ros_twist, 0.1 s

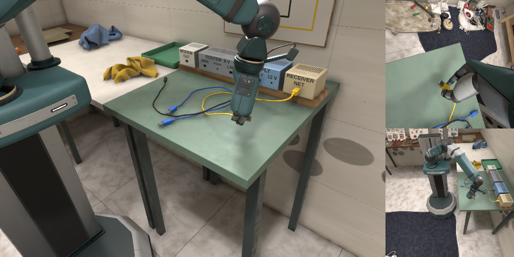R 438 427 59, -38 42 -83, 26 -81 -53, 3, tips 16 34 124, 16 60 125, 7 44 63. Base. Camera 749 -64 417, -58 59 -56, 74 67 -7

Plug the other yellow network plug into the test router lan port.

twist: {linear: {x: -0.004, y: 0.024, z: 0.013}, angular: {x: 0.44, y: -0.20, z: 1.09}}
gripper: {position: 0.000}
thumb: {thumb_x: 0.000, thumb_y: 0.000, thumb_z: 0.000}
index: {index_x: 0.000, index_y: 0.000, index_z: 0.000}
middle: {middle_x: 0.000, middle_y: 0.000, middle_z: 0.000}
cmd_vel: {linear: {x: 0.000, y: 0.000}, angular: {z: 0.00}}
